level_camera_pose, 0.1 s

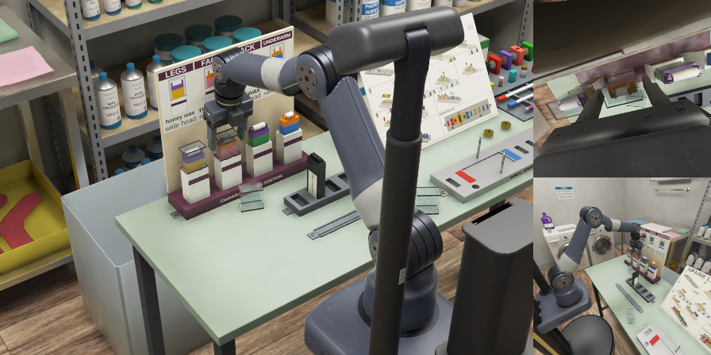R -116 1081 1644, -10 98 15, 83 0 56, 71. Base. Camera 1245, -1 59 81, 100 2 0
R471770661490598515583500556071 B500500500

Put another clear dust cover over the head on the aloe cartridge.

R471769661
